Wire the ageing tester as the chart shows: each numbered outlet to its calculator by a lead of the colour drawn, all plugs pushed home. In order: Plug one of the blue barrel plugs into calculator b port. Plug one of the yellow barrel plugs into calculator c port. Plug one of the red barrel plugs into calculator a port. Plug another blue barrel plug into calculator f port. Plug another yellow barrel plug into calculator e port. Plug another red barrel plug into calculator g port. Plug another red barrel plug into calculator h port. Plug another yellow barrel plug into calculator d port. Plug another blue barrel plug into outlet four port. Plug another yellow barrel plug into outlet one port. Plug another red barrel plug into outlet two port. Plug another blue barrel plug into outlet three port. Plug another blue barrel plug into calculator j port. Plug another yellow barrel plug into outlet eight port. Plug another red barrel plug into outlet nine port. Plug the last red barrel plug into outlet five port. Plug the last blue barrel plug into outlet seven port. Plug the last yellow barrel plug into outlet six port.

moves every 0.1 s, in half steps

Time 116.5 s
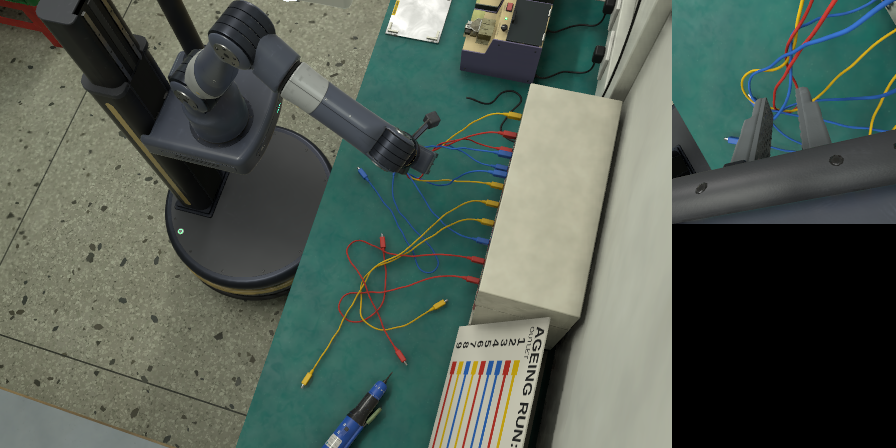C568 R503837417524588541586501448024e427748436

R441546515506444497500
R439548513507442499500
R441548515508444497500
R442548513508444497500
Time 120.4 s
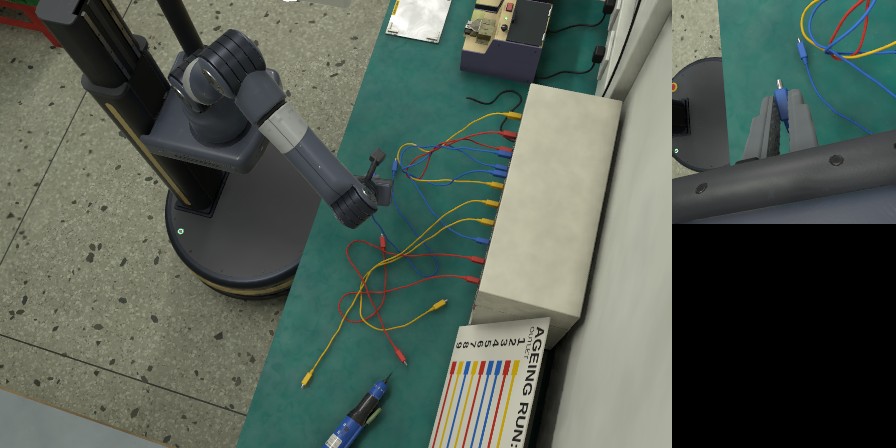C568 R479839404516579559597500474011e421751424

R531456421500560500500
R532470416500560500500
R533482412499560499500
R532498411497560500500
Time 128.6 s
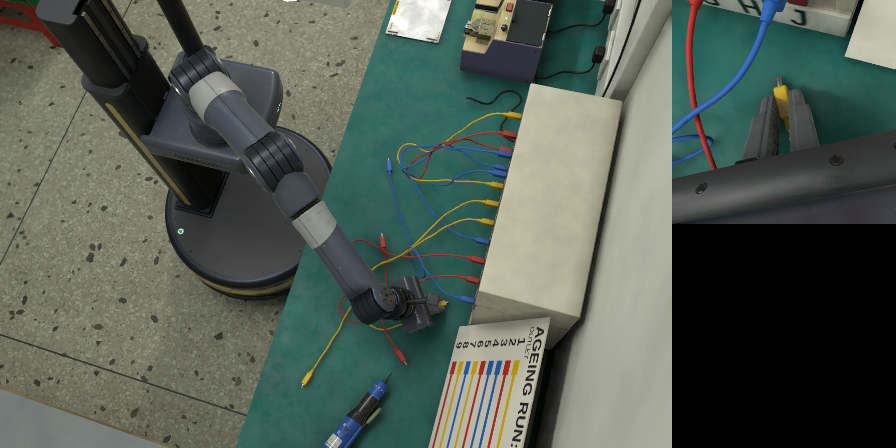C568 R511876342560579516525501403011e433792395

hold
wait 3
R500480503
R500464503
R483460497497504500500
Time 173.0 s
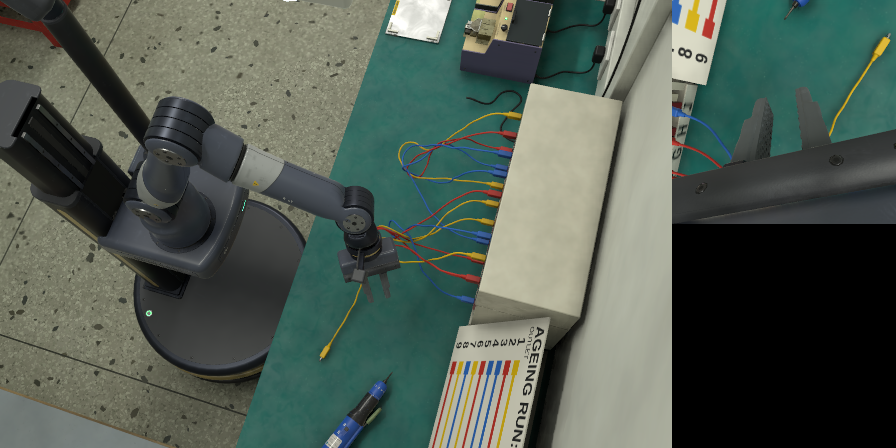C568 R478840337510588454402502482024e404742386

R430552459503548503500
R430552459501548501500
R432550461501548501500
R430550462501550501500
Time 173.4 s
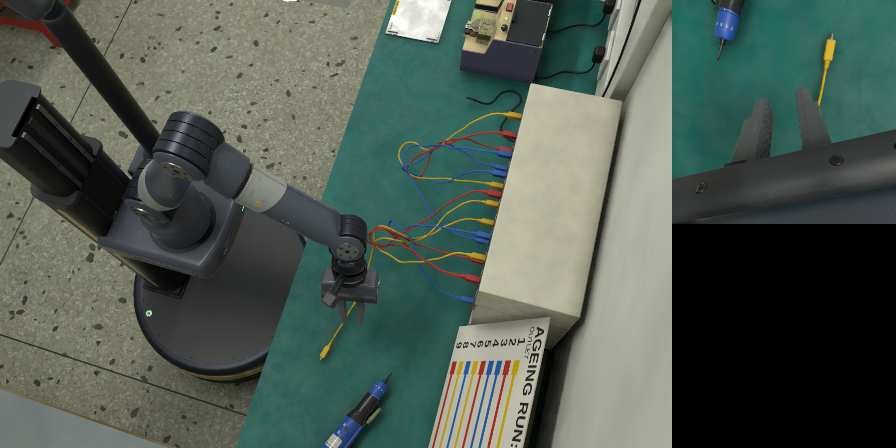C568 R463852328492589455402501520024e408745380

R430550462500550500500
R435550464500546500500
R450544473500534500500
R466532483500522500500
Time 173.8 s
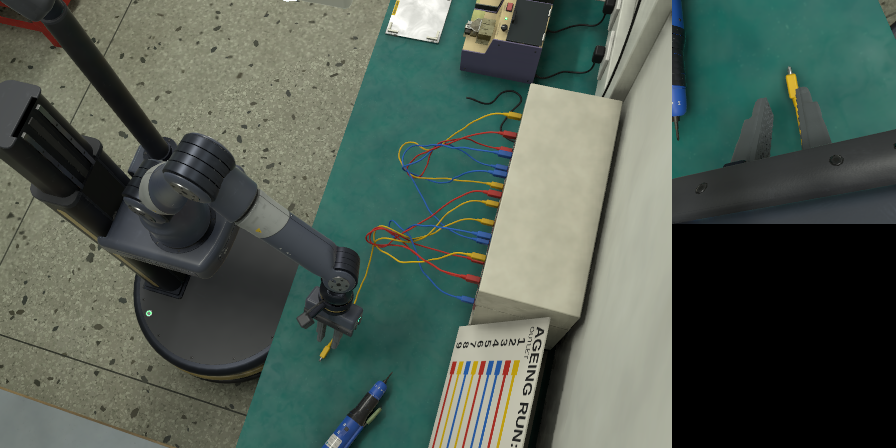C568 R449863321477589461414500551024e411750372

R483516492500512500500
hold
hold
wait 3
R500500500
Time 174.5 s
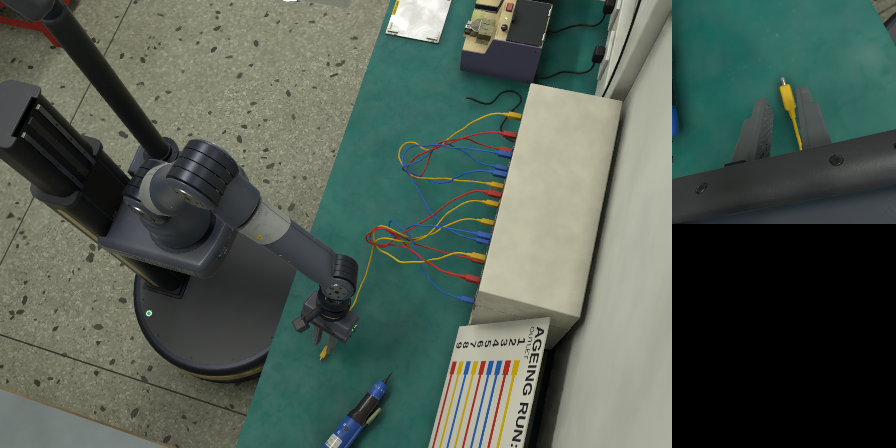C568 R447865319475589462417500555024e412751370

hold
hold
hold
R497520497500500500495
R496538493
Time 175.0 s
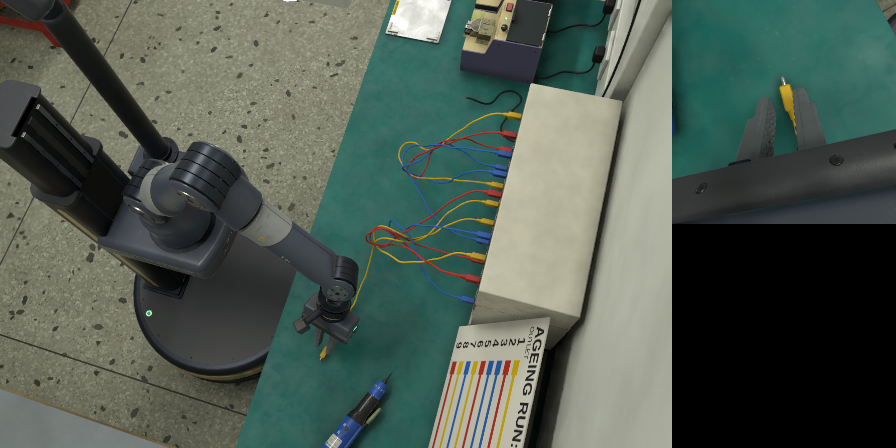C568 R447868319475589462417500555019e413752370

R496544493
R496538496
R496530499
R497522500
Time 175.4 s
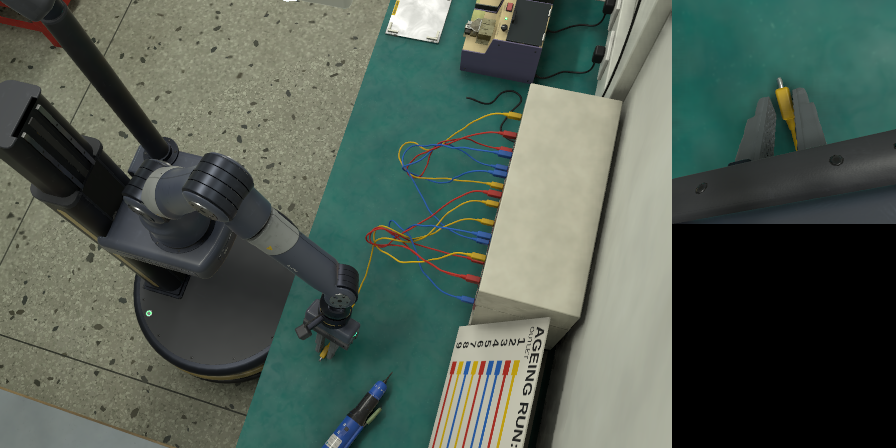C568 R447876318475589462417500555019e417756367

R499512501
R499502501500498500500
hold
R500500500500500500481
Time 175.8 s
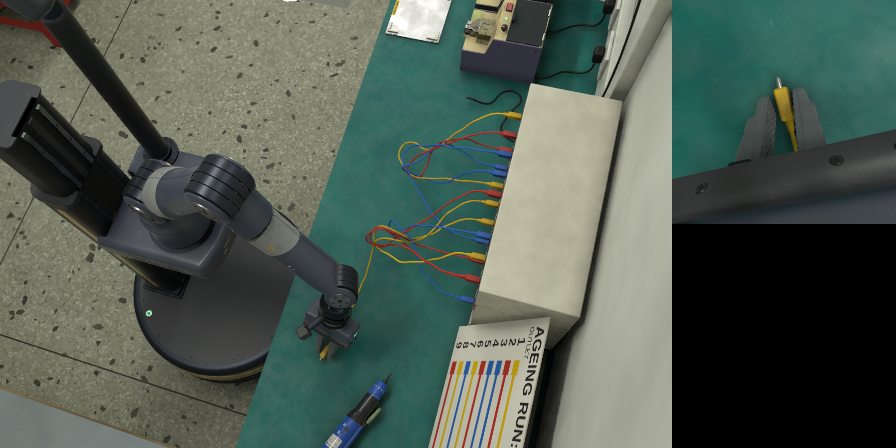C568 R447877318475589462416500555019e418757366

hold
hold
hold
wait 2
R497476503
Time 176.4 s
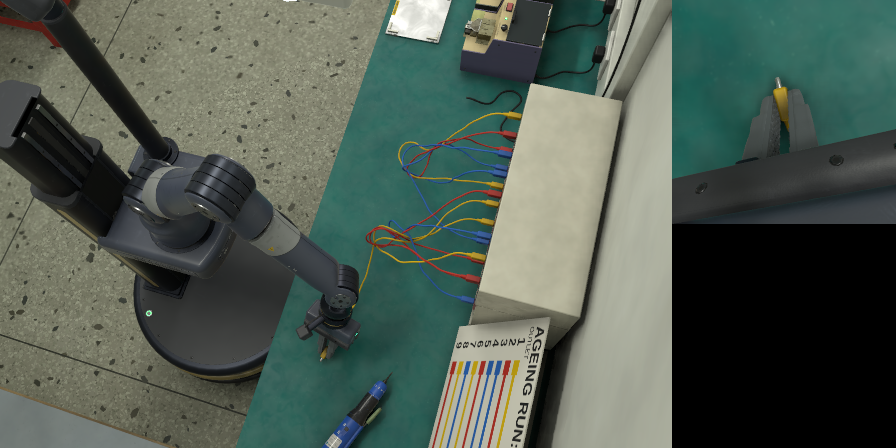C568 R447877318475589462416500555011e418757366

R499450504501496501500
R504426516500482500500
R513416530500468500500
R517412539500462500500
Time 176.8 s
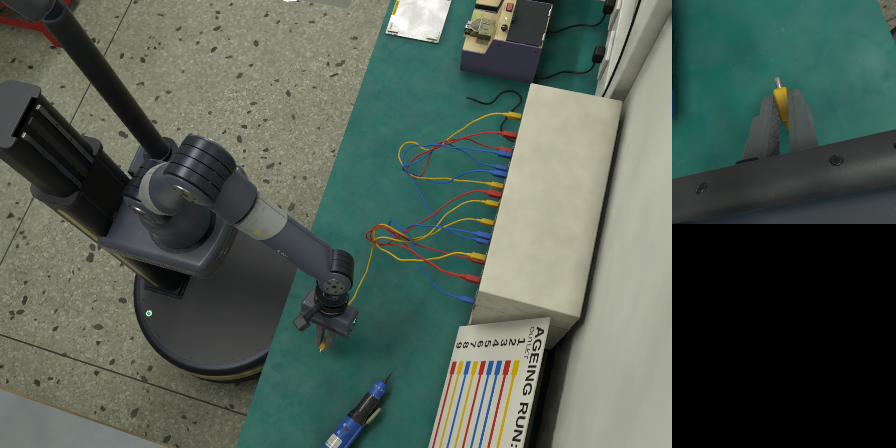C568 R448862322480589459410500543011e409748373

R519416544501462501500
R523418548500460500500
R527420552500460500500
R530424555500460500500
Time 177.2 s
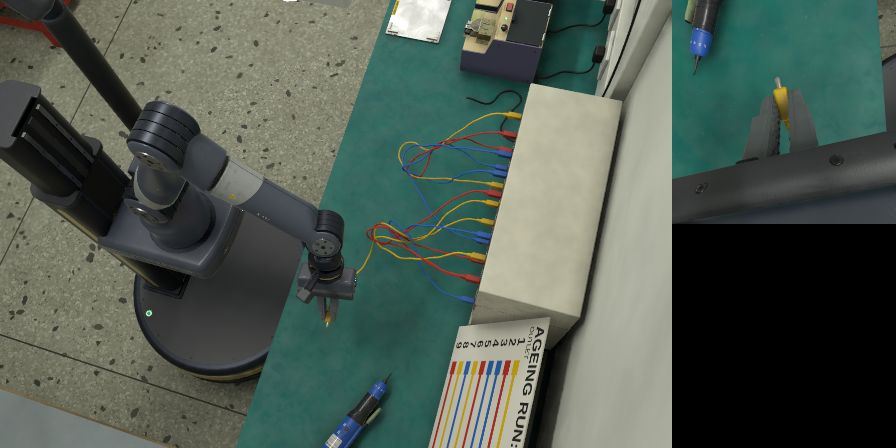C568 R453844332494589455401500514011e397739384

R533426555501460501500
R539430558501460501500
R543434559501460499500
R547440560501458499500
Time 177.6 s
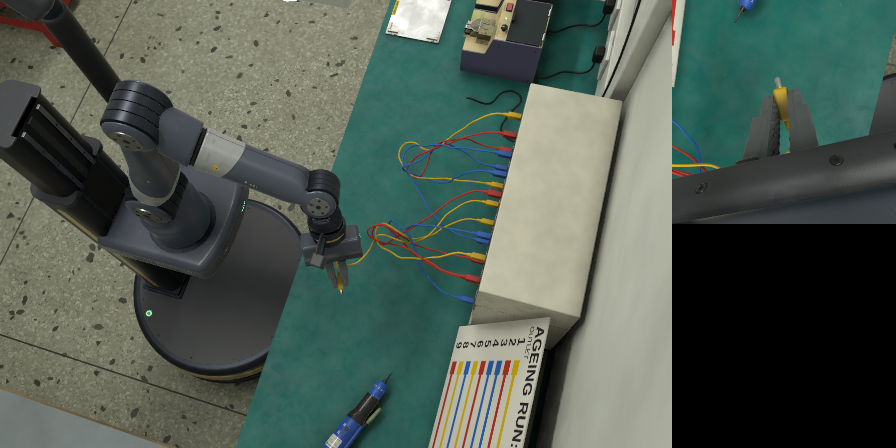C568 R462829345507589455401500483011e387735392

R553444563500458500500
R558454566500460500500
R563460567501458499500
R568468567503458500500
